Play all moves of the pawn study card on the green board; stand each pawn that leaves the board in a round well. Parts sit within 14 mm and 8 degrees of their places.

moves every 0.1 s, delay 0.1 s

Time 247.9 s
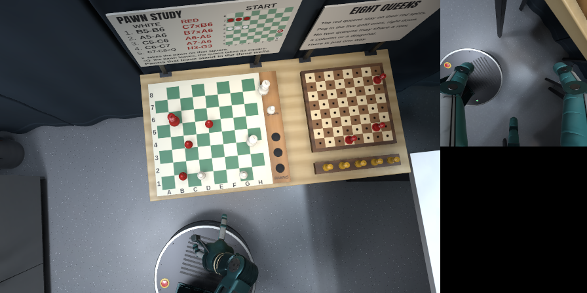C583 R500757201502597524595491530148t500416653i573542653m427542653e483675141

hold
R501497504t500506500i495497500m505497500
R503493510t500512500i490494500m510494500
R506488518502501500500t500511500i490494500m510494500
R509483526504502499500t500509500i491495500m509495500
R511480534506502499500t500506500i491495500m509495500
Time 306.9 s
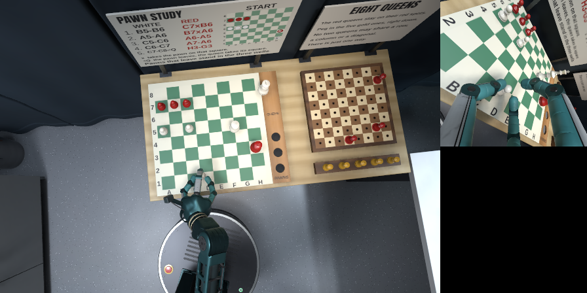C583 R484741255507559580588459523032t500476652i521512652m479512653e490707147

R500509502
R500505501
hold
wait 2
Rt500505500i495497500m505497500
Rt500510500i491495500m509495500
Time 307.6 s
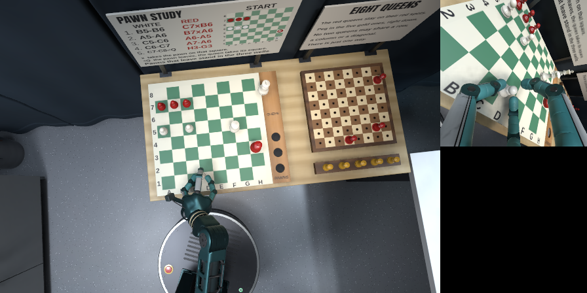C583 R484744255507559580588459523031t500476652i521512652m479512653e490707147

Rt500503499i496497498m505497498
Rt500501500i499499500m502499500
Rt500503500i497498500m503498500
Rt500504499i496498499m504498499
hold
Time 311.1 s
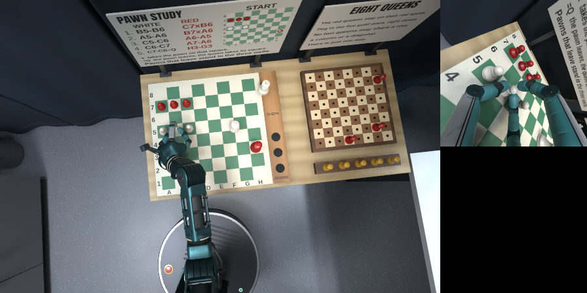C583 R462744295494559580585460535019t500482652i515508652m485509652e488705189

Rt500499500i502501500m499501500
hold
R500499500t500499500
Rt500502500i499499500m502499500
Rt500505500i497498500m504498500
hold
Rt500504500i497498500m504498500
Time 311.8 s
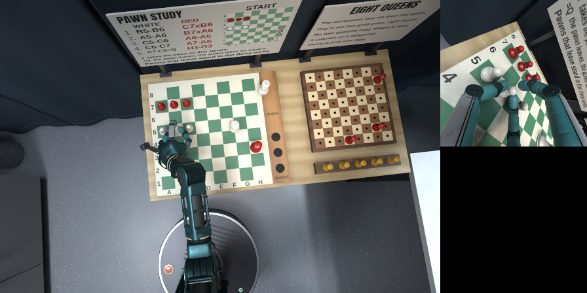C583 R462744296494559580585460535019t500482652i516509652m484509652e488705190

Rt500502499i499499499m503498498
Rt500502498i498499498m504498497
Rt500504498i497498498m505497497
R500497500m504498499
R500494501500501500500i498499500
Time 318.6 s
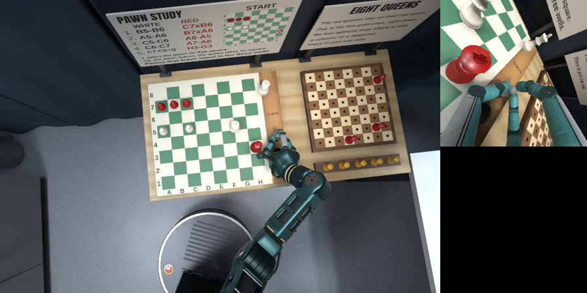C583 R549742289497559581585459533013t500485652i512507652m487508652e522695199

hold
R500501499
R500502499
R500503500
R500504500
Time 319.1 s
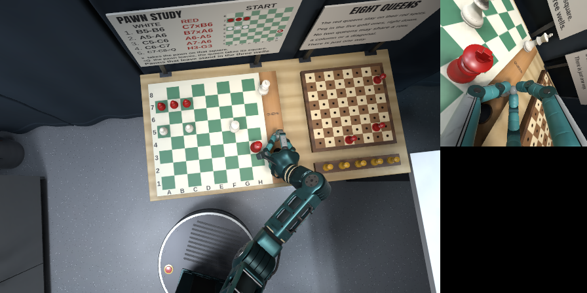C583 R549743289497559581585460533013t500485651i512507652m487508652e522696199

R500504500
R500504500
R500503500
R500502500
hold
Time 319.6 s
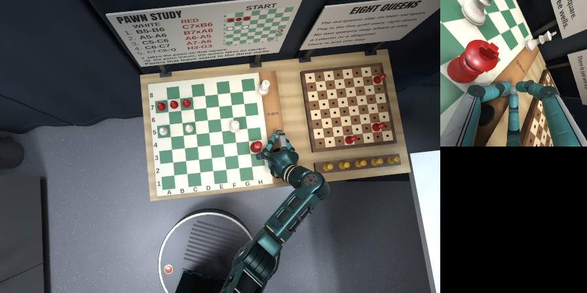C583 R549745289497559581585459533013t500485651i512507652m487508652e522695199

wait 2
R500501500t500501499i499499499m501499499
Rt500499500i499500500m501500500
Ri501501500m499501500
Rt500498500i502501500m498501500
Rt500498500i502501500m497501500
Rt500497500i503502500m497502500
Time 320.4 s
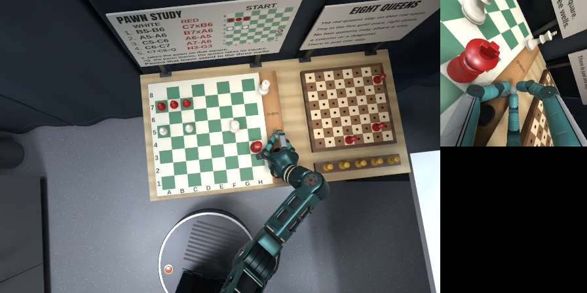C583 R549745289497559581585459533016t500483651i513508652m485508652e522695199

Rt500494500i507504500m494503500
hold
Rt500496501
R500499499
R500493496
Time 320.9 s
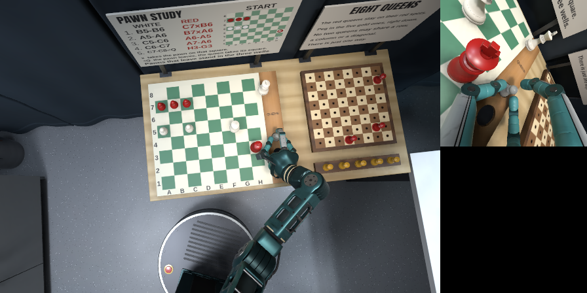C583 R549745289497559581585459533030t500476652i520512652m480512652e522695199

R499486492501500500500
R497476489502500500500
R494467488504499501500
R488460489506499501500
R481458491507500500500
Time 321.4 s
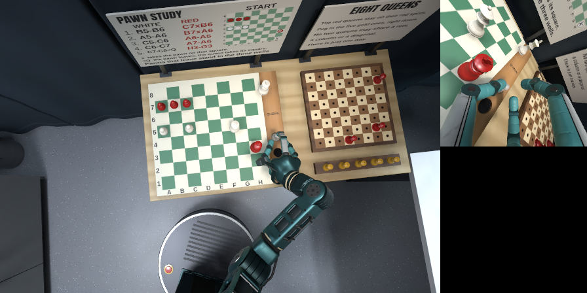C583 R547733284496556583585459532031t500476652i520512652m479512652e520699195

R472460495508500500500
R465464499508499501500
R459472504508499501500
R454480508507499500500
R451488511506498500500
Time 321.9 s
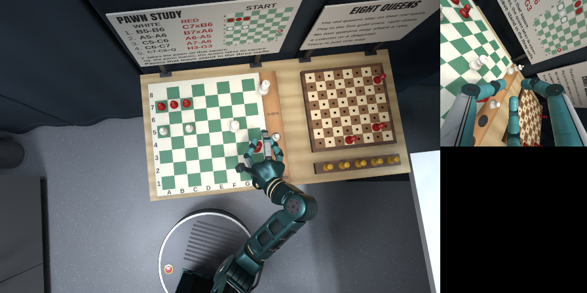C583 R529714283496544590585455526031t500476652i521512652m479512652e510704188

R451495513
R452502515
R452506516500499501500
R454511517498499501500
R455515518495499500500
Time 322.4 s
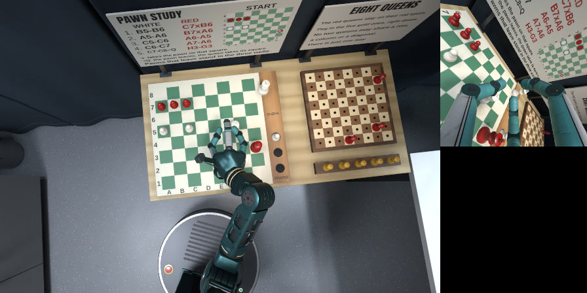C583 R502713291494541591585455526031t500476652i521512652m479512652e500706186

R457518520494499499500
R459521521494499500500
R461525522493499500500
R465527522493499500500
R471527522494499500500
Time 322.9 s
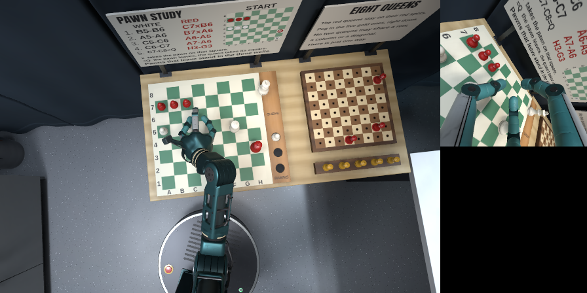C583 R480725302493551586584457532031t500476652i521512652m479512652e494704193

R479526520496499500500
R487521516497499500500
R494515512
R498507507
R500502502500500500500
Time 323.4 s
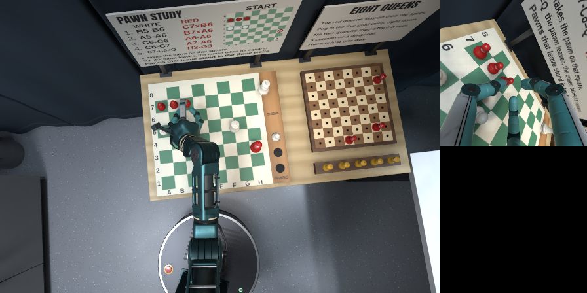C583 R471737311493556582584459535031t500476652i521512652m479512652e491700203

hold
hold
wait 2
R500506507
R499512513
R499513515
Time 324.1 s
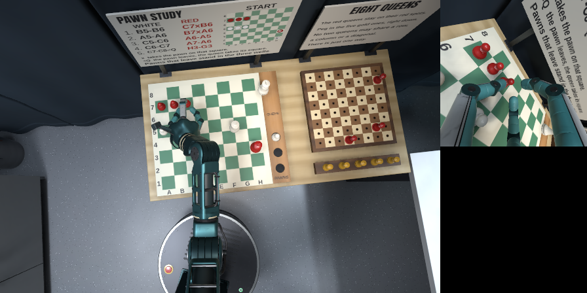C583 R471738312493556582584459536031t500476652i521512652m479512652e491699205

R499512513
R499509510
R499506506
R500503503
hold
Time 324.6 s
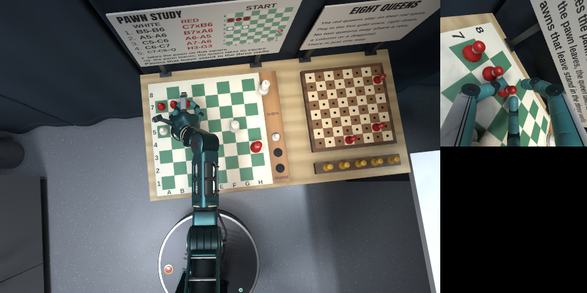C583 R470744319493556582584459535031t500476652i521512652m479512652e491695212

hold
hold
Rt500506500i496498500m504498500
Rt500510500i491495500m509495500
Rt500503499i497498499m503498499
Rt500501500i499500500m501500500
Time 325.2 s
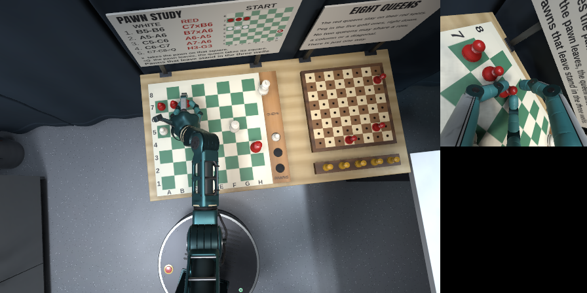C583 R470744319493556582584459535019t500483653i516509652m484509652e491695212

Rt500503500i497498500m500500501
Rt500503499i497498499m503498499
Rt500503498i496498498m505497498
Rt500502500i498499500m501500500
Rt500503499i498499499m503499499
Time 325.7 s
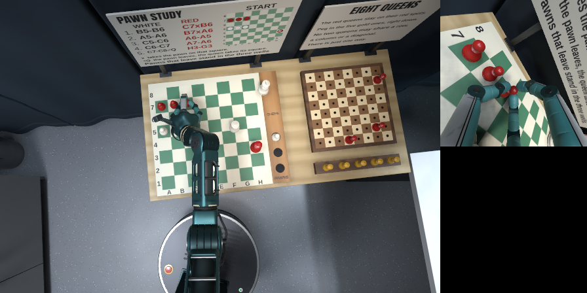C583 R470744319493556582584459535014t500485651i513507651m486508652e491695212

hold
R500498500i497498499
R499495500m503498499
R497492497500503500500t500502500
R493491493500507500500
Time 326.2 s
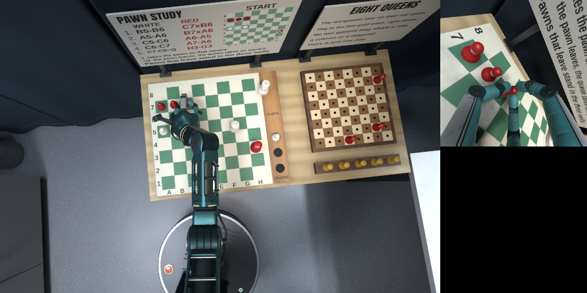C583 R470742319493556582584459535013t500486651i512507652m486508652e491695212

R490492489500512500500
R489494488500515500500
R489497487500517500500
R489499488500518500500
R488501488500518500500
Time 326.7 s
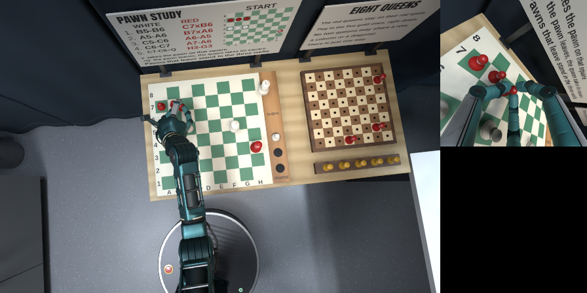C583 R465739313515557581590459512013t500486652i512507652m486508652e485699204

R488502488500517500500
R489504489500515500500
R490507490501512500500
R493509493501507500500
R497509496500503500500
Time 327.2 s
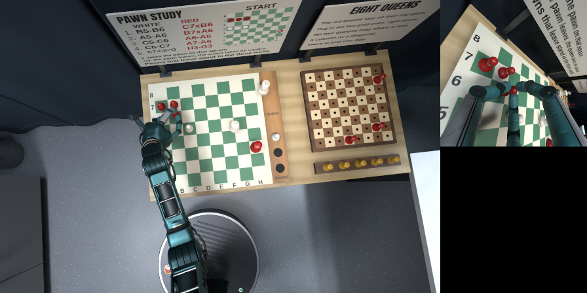C583 R460742307536556575590459487013t500486652i512507652m486508652e479700200

R500506498
hold
hold
hold
hold
R500501500i499498499m501499499
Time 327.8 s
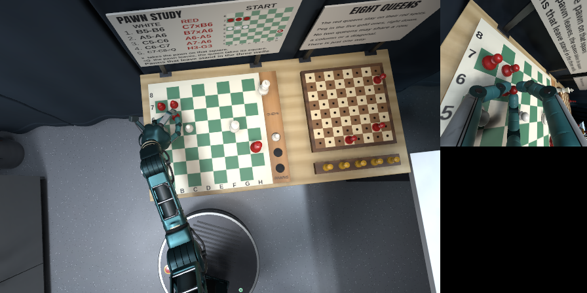C583 R460744306537556574590459486013t500486652i512507652m486508652e478701199

R500502500t500501500i500499500m500499500
R500502500t500499500i501500500m499500500
Rt500498500m499501500
Rt500497500i501501500m498501500
Rt500497500i502501500m497502500
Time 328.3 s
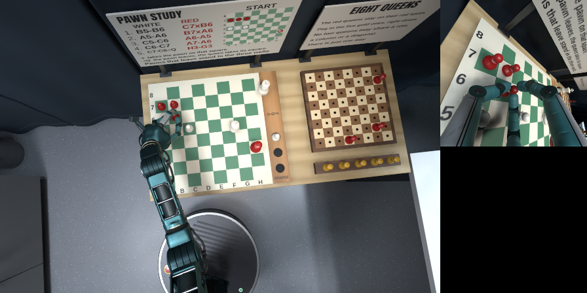C583 R460744306537556574590459486015t500485652i514508652m486508652e478701199

Rt500494500i505503500m494503500
Rt500493500i507504500m494503500
hold
Ri503502500
R499497498
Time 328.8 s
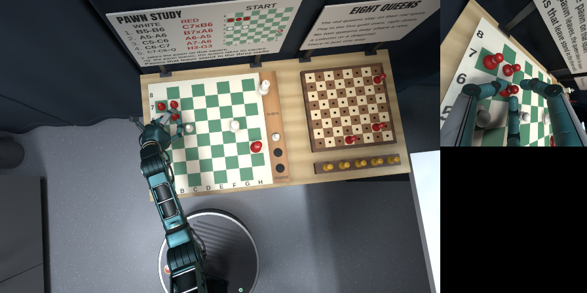C583 R460744306537556574590459486030t500477652i520512652m479512652e478701199

R497491493500499500500
R494486487499495500500
R492481481499489500500
R491481478500485500500
R492485477500483500500
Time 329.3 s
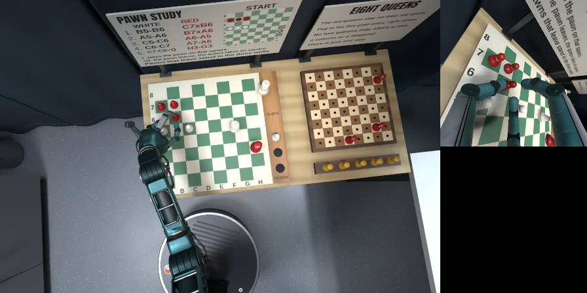C583 R457739301531557576591459494032t500476652i521512652m479512652e480703194

R491491475499483500500
R489496473499484500500
R490502478499488500500
R493507488499493500500
R496508496
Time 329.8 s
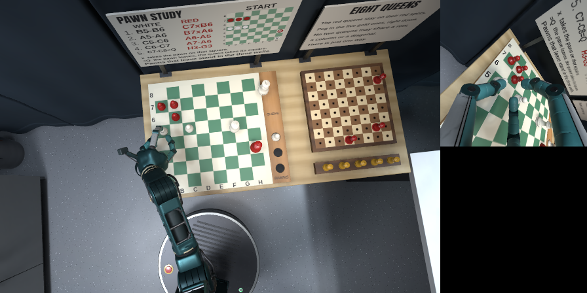C583 R451734287507558581589459521032t500476652i521512652m479512652e485707183

R498505499
hold
hold
hold
R501506507
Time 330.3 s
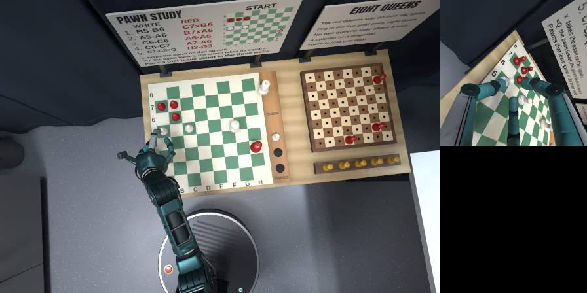C583 R450737286505558581588459523032t500476652i521512652m479512652e485707182

R501512514
R501514515
R501512513500499501500
R501510509
R500506507
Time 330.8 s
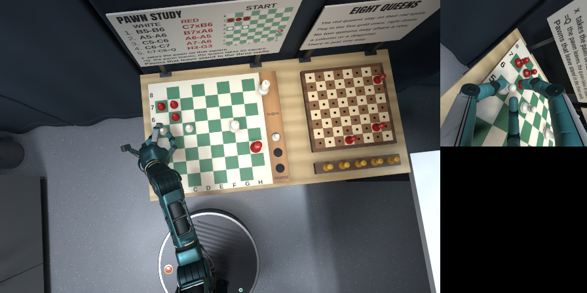C583 R450743293505558581588460524032t500476652i521512652m479512652e484706187

R500503503
hold
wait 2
Rt500505500i496498500m504498500
Rt500510500i491495500m509495500
Rt500502499i497498499m502499499
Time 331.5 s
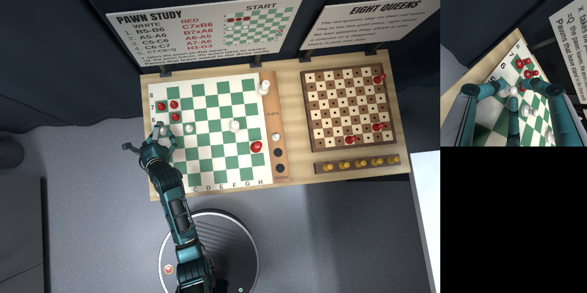C583 R450744294504558581588460524030t500477652i520512652m479512652e484705188

Rt500503498i495497498m504498498
Rt500504500i497498500m502499500
Rt500503501i498499501m502499501
Rt500502501i498499501
Ri499500500
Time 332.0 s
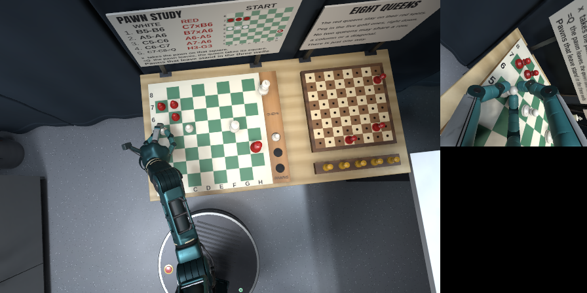C583 R450744294504558581588460524015t500485652i513508652m485509652e484705188

Rt500502498i497498498m503499498
hold
R500499501t500503499i497498499m504498499
R500496501
R500493504
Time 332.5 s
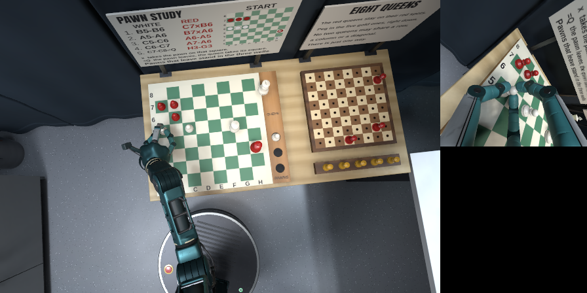C583 R450744294504558581588460524013t500485652i512507652m486508652e484705188

R499491509500501500500
R498493515t500503499m503498498
R498497520500501500500
R498501520
R498505515
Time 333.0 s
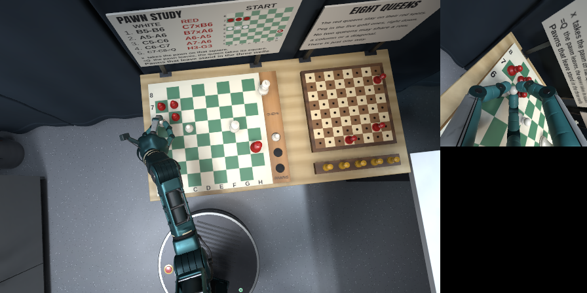C583 R450741301506558581589460523013t500486652i512507652m486508652e482703194

R499507508
R500507503
R500505501
hold
hold
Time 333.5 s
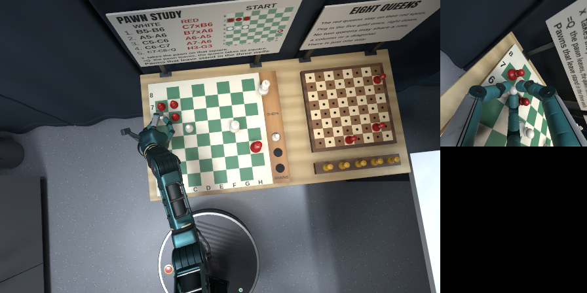C583 R449744305506558581589460523013t500486652i512507652m486508652e481701199

hold
R500501500t500501499i499499499m502499499
Rt500501500i499500500m501500500
R500501499t500499500i501500500m499501500
R500501500t500498500i502501500m498501500
R500501501t500497500i502501500m497501500
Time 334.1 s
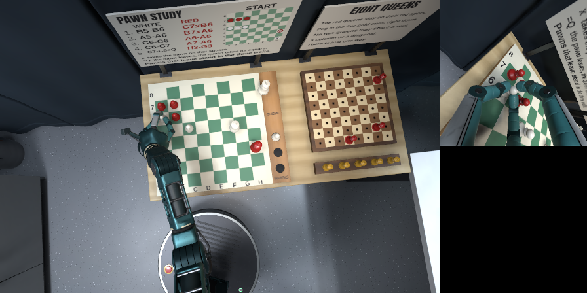C583 R449744305506558581589460523014t500485652i513507652m486508652e481701199

R501500502t500497500i502501500m497502500
R501499502i502501500
Rt500498500i503502500
Rt500498500m500500501
hold
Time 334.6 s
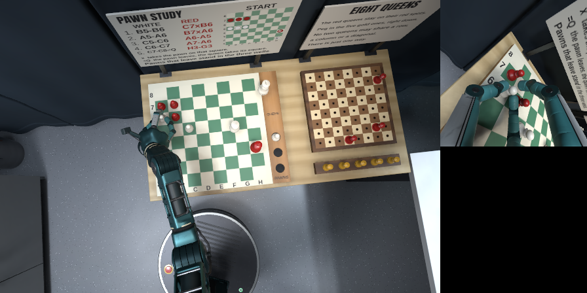C583 R449744305506558581589460523021t500481652i516509652m482510652e481701199

Rt500503500i498499500
Rt500505500i496498500m504498500
Rm505497500
Rt500503500i496498500
Rt500502499i497498498m503498498
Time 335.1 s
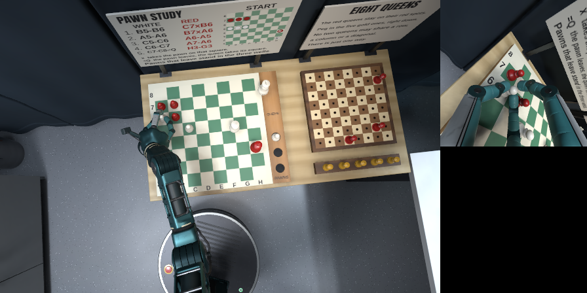C583 R449744305506558581589460523016t500484653i514508652m485509653e481701199

Rt500503498i497498498m503498497
Rt500505498i496498498m504497497
R500497498m504498499
R501494496500501500500
R503492490i498498499
